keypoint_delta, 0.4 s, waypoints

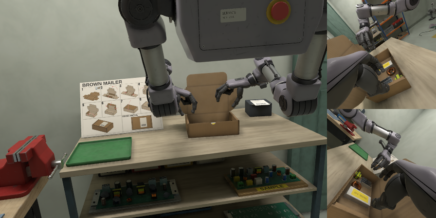R 276 275 1110, -41 89 18, -90 -43 8, 63, tips 16 8 124, 24 85 125, 5 85 125, -11 40 66, -27 38 59. L 89 305 1097, 18 98 -6, -98 17 -6, 36, tips 15 -22 125, 23 -72 126, 5 -72 126, -11 -40 66, -27 -38 60. Base. Camera 1268, -2 25 97, 100 8 0

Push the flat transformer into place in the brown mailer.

R613451540392467432442419497t500500500i500500500m500500500r500500500l500500500 L520499498483505473545486482t500518500i502483500m500482500r500500500l500500500 B500500500
